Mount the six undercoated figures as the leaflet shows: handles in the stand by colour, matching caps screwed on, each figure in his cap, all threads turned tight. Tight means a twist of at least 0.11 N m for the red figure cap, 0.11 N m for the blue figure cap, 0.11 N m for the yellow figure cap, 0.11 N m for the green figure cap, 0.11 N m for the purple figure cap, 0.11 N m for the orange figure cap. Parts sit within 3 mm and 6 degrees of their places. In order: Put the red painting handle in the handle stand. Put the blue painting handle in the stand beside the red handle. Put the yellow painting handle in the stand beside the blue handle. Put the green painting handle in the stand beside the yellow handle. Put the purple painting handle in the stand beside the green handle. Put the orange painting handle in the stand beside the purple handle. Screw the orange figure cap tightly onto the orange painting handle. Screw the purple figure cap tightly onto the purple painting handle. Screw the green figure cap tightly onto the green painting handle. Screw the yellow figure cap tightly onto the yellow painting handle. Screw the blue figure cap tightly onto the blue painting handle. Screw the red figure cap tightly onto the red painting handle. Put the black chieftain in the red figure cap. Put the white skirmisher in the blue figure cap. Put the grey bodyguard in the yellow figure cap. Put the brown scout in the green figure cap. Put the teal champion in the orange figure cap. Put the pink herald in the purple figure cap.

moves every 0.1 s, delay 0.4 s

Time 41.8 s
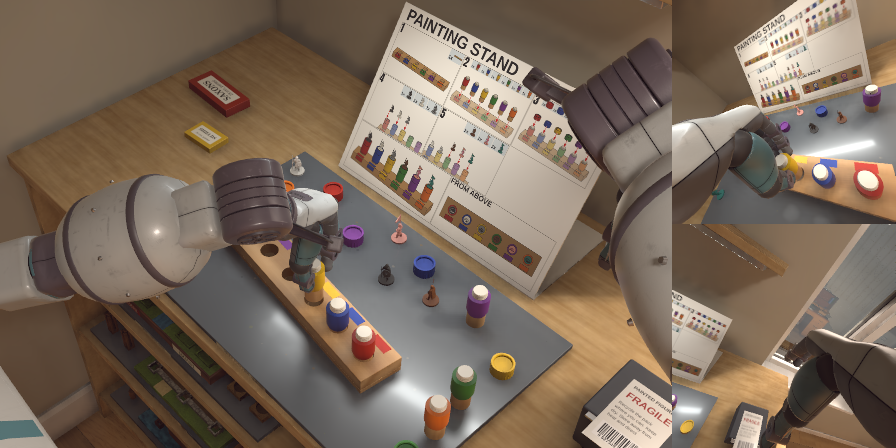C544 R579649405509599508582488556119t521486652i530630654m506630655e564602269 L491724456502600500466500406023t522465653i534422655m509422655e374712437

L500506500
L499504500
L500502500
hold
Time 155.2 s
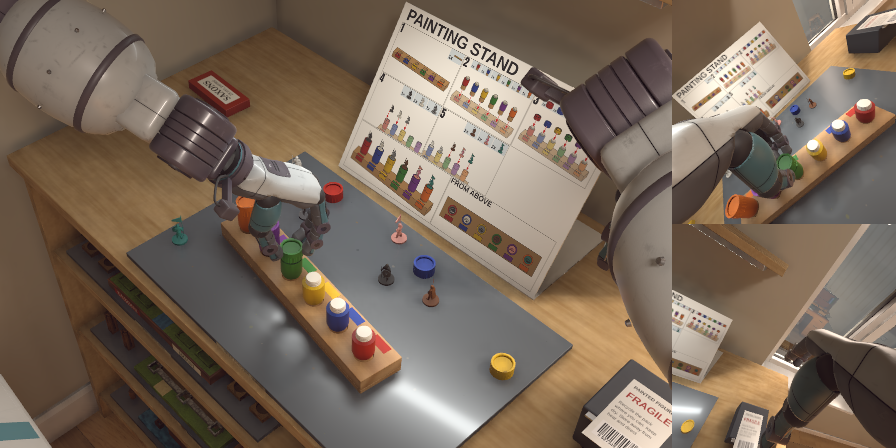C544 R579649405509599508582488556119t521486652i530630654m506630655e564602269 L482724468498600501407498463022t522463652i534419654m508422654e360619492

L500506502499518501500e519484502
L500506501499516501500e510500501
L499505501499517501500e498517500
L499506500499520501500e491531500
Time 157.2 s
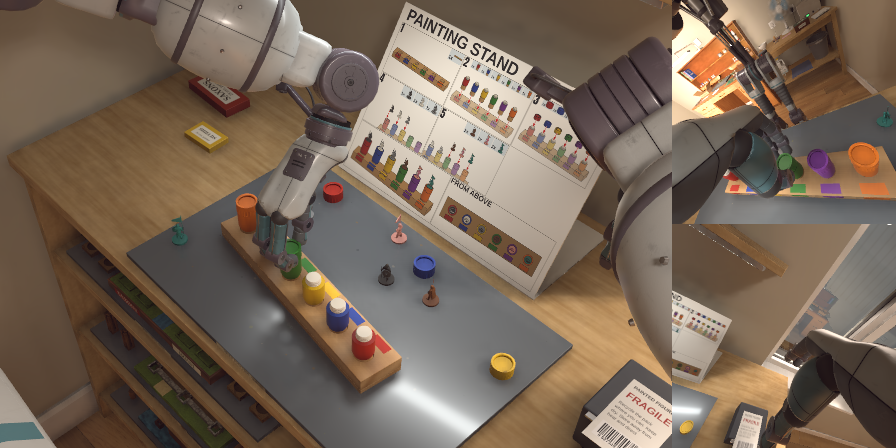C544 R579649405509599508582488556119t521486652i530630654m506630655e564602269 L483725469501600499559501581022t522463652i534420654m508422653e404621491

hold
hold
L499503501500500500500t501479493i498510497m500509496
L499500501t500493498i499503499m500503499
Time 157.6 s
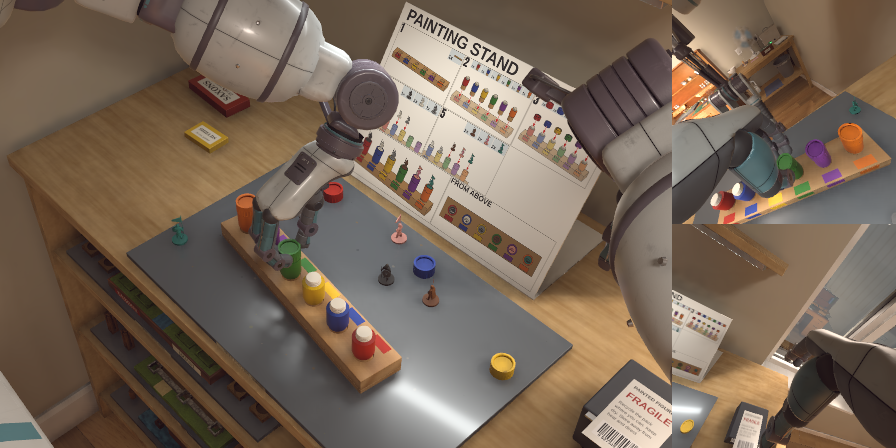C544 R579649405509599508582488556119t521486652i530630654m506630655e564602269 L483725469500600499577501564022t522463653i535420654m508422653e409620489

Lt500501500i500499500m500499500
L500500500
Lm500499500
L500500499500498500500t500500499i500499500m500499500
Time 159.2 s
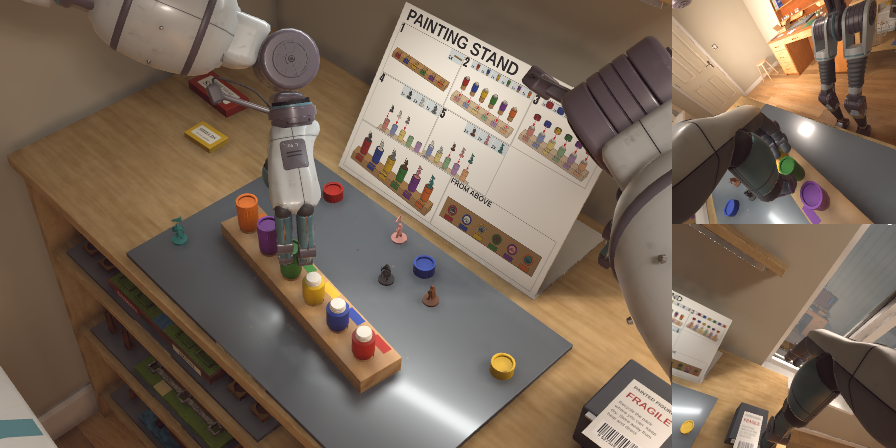C544 R579649405509599508582488556119t521486652i530630654m506630655e564602269 L482722469498600501467499594037t521471653i534413654m509413654e382619494

L500501499500471499500e489484499
L500500500500475499500e488494499
L500499500500478499500e485505498
L499500499500480499500
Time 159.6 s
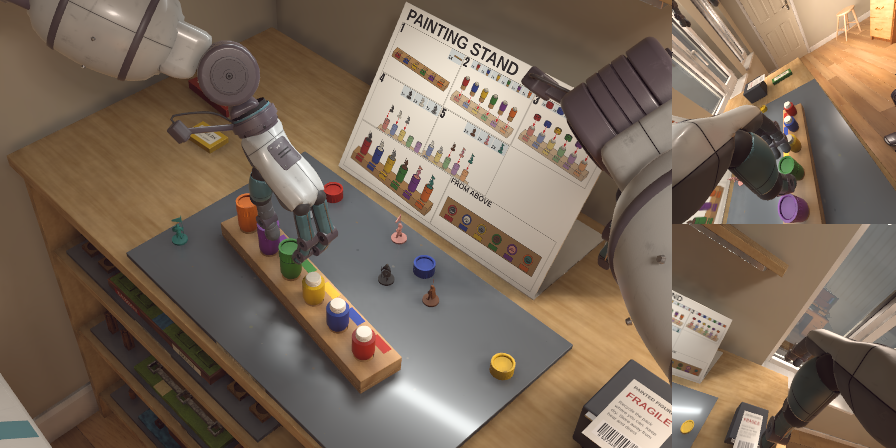C544 R579649405509599508582488556119t521486652i530630654m506630655e564602269 L482722469498600500417499556037t521471654i534413654m509413654e366614493

L499500499501480499500e485514497
L500500499501477500500e483522496
L499502499500473500500
L500501500501470499500
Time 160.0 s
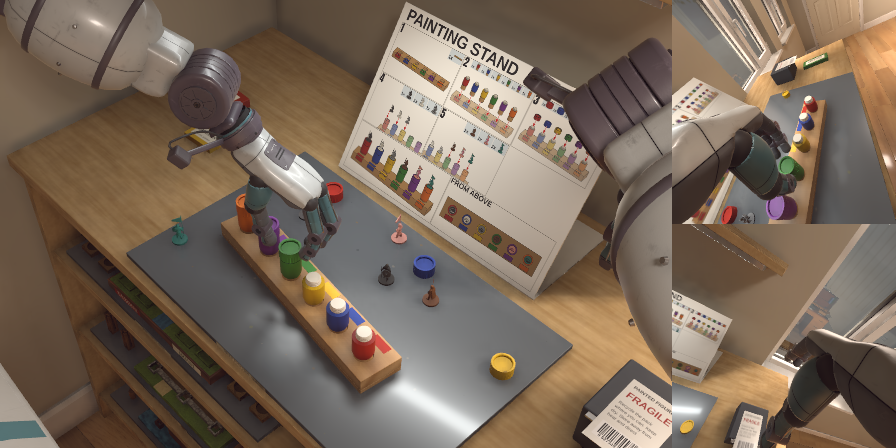C544 R579649405509599508582488556119t521486652i530630654m506630655e564602269 L482722469498600499403498525037t521471654i534413654m509413654e361611493

L500501500501467500500
L501500500501461500500
L501500500501456500500e517521501
L501501499502449500500
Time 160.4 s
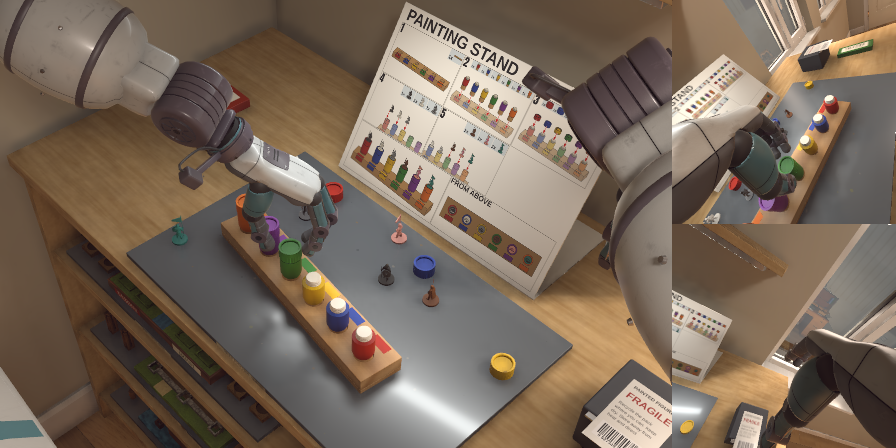C544 R579649405509599508582488556119t521486652i530630654m506630655e564602269 L482722468498600499400498491037t521471654i534413654m509413654e355618491

L501500499502444500500e546523503
L501501498501441501500
L501501499501440502500e564522500
L500503499501440503500e566521497
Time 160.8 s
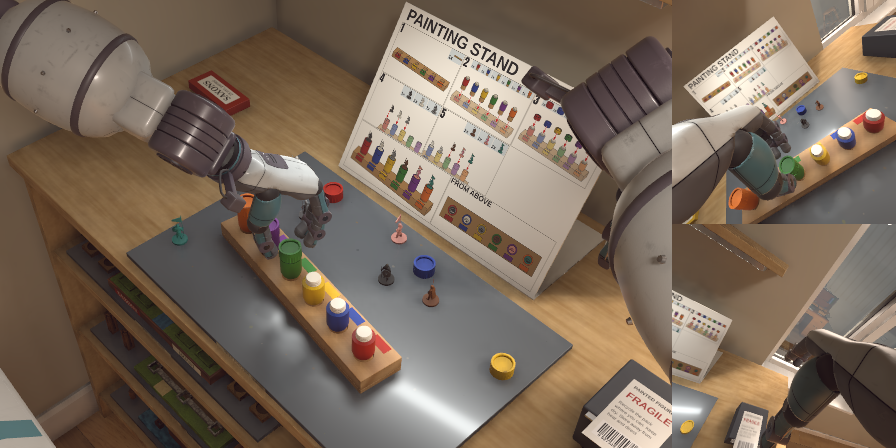C544 R579649405509599508582488556119t521486652i530630654m506630655e564602269 L482722468499600498420498440037t521471654i534413654m509413654e357626491

L501503499502443503500
L501503499501450503500e547524491
L499505498500459503500
L499504499500471503500e527508494
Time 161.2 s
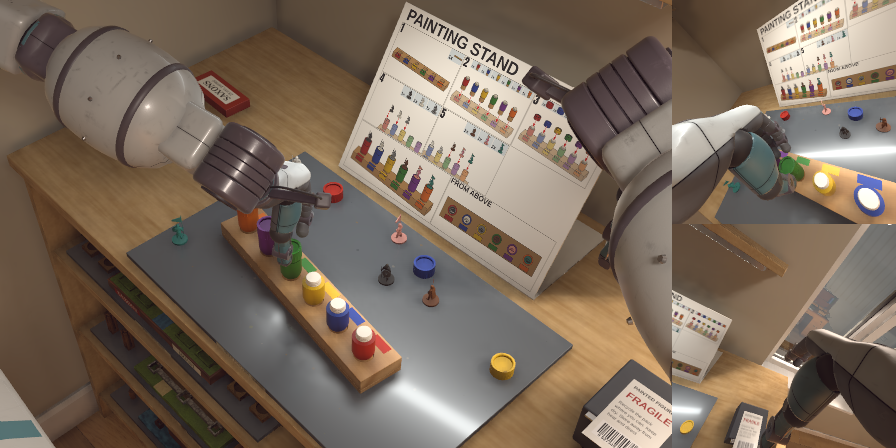C544 R579649405509599508582488556119t521486652i530630654m506630655e564602269 L482722468501600498491498400037t521471654i534413654m509413654e376636491

L499503499500481503500e521497498
L500501500500490502500
hold
hold
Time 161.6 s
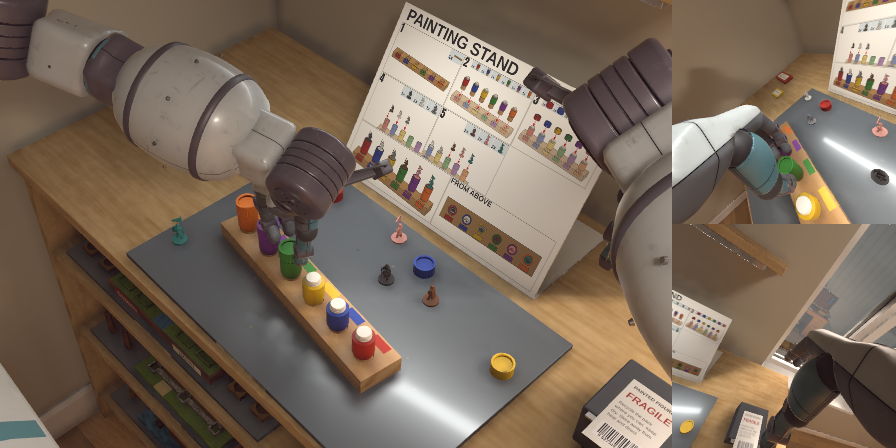C544 R579649405509599508582488556119t521486652i530630654m506630655e564602269 L483723468501600499554499416037t521471654i534413654m509413654e393645488

hold
L500500499
hold
hold
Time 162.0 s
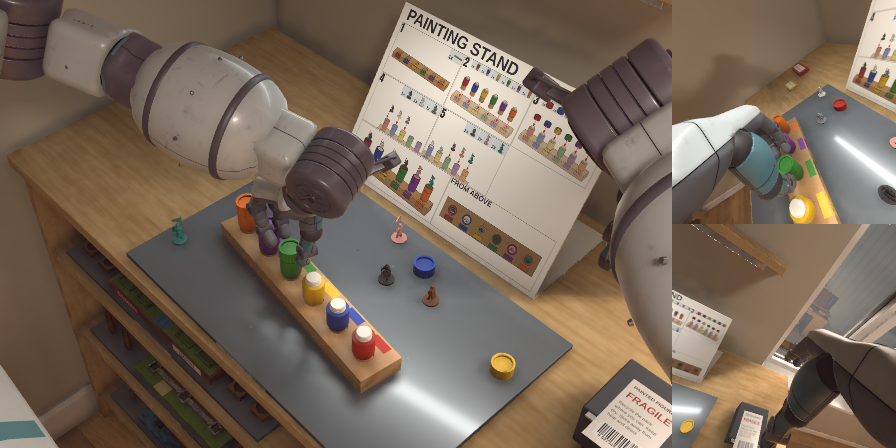C544 R579649405509599508582488556119t521486652i530630654m506630655e564602269 L483724468500600500564500423037t521471654i534413654m509413654e398644488

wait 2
Lt500495500i500502500m500504500
Lt500492500i500506500m500507500
Lt500494500i500509501m500510500
Lt500495500i500509500m500505500
Lt501494498i500501499m500502499
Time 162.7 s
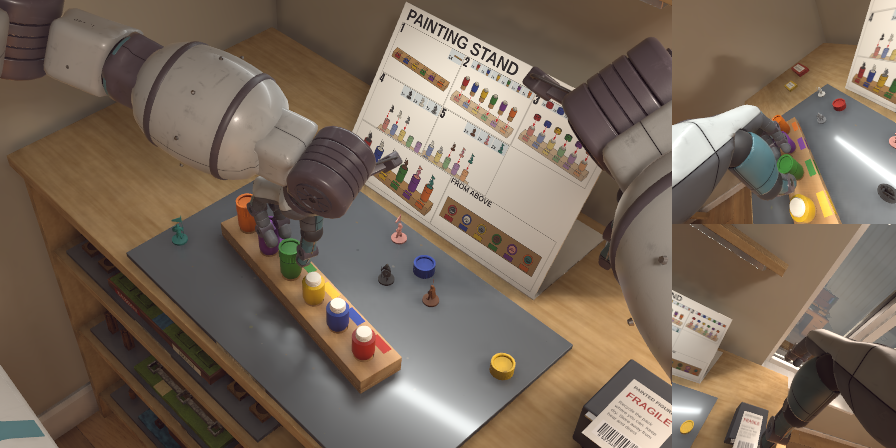C544 R579649405509599508582488556119t521486652i530630654m506630655e564602269 L483723468499600499564500423037t521471654i534413654m509413654e399644488

Lt502481495i499504498m500506497
Lt502478493i498506497m500508496
Li498509497
L500501500500506500500t502480494i498510497m499510496
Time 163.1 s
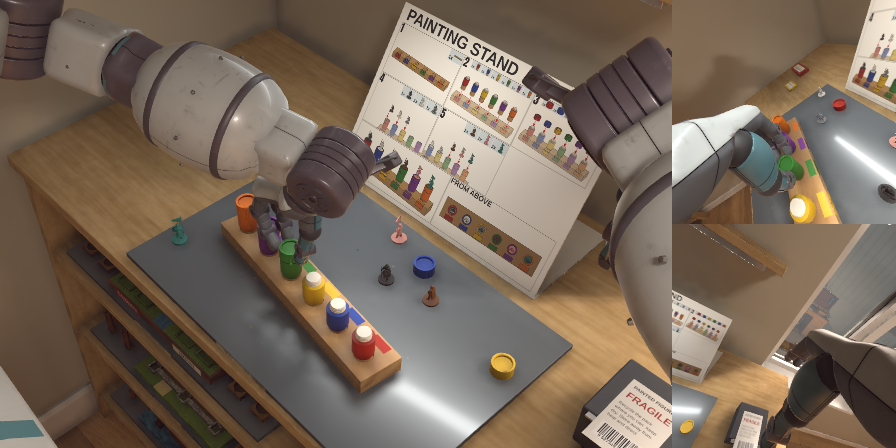C544 R579649405509599508582488556119t521486652i530630654m506630655e564602269 L483723468499600499564500423026t521467654i534420655m509421655e399644488

L500504500500517500500e492491503
L499505500500533500500e483484506
L499505500500547500500t502478493i499512497m500511496e469477509
L498505500499557499500t502475491i499514496m500512495e456475510
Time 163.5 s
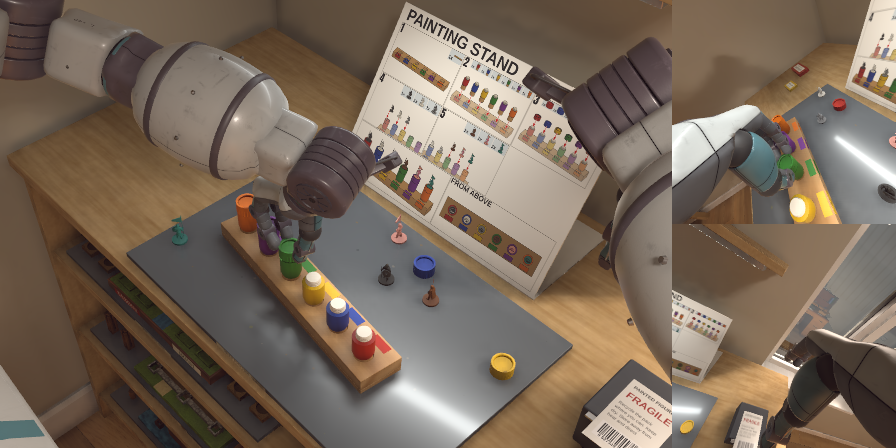C544 R579649405509599508582488556119t521486652i530630654m506630655e564602269 L483723468499600499564500423023t522462653i534418654m509420654e399644488

L498504500499561499500t502472490i498515496m500513495e445474508
L498505500499562499500e439476505
L499504501499561499500e439477501
L498504501499559499500e444478499
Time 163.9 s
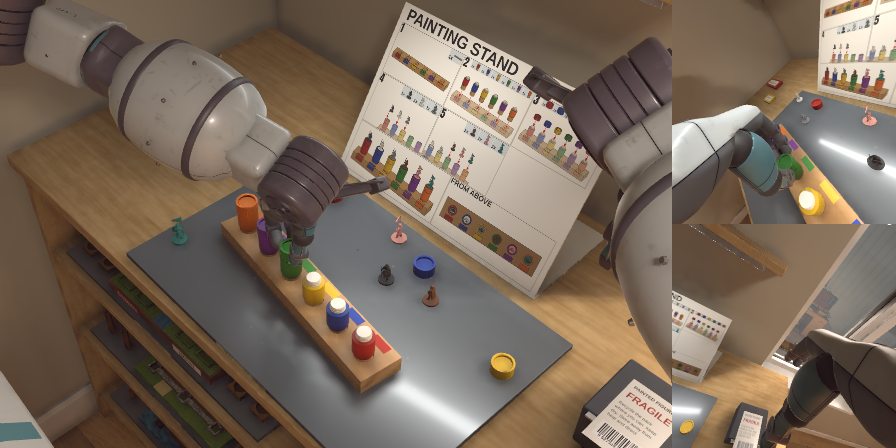C544 R579649405509599508582488556119t521486652i530630654m506630655e564602269 L483724468498600500528500404023t522462653i534418654m508420654e393638490

L498504500498556499500e454479497
L499504501498551499500e467479497
L499504501498544498500e482480498
L499505501498539499500e496476501
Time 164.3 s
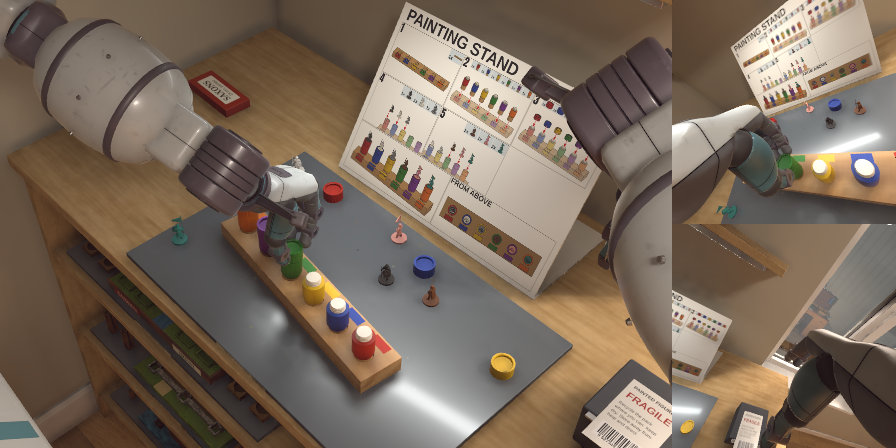C544 R579649405509599508582488556119t521486652i530630654m506630655e564602269 L483724468498600500446499416022t521462653i534419654m508420654e372628492

L499505500498534500500e509473503
L500504501498529500500e519467504
L500504501498524500500e522470503
L500504502499520500500e518480502
